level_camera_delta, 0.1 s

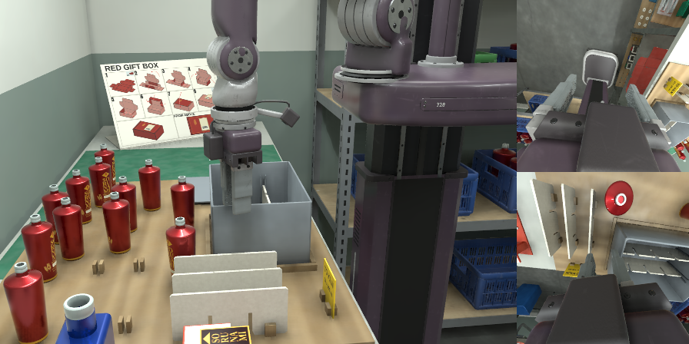R -35 296 711, 1 100 -1, -42 1 91, 32. L 438 208 614, 0 100 0, -99 0 -11, 94. Base. Camera 1277, 0 33 94, 100 0 0

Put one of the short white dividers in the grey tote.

R490503479501521500500 L500498500500500500500 B500500500
